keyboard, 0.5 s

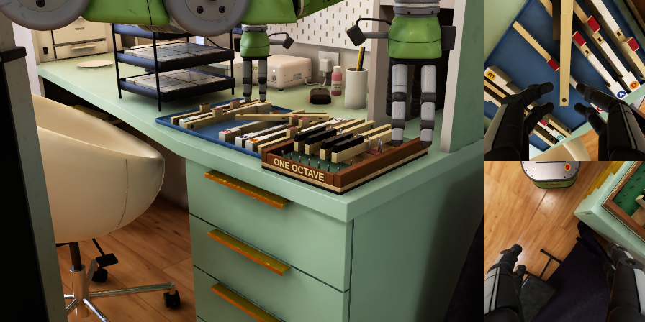R 232 231 765, 0 100 0, 19 0 98, 126, tips 18 -74 147, 18 74 147, -18 74 147, -18 -74 147. L 24 316 1311, -1 100 0, -6 0 -100, 34, tips 18 25 147, 18 -25 146, -18 -25 146, -18 25 147. Base. Camera 407, -1 35 94, 100 3 0

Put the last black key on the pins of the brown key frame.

L> d1 f39 j1
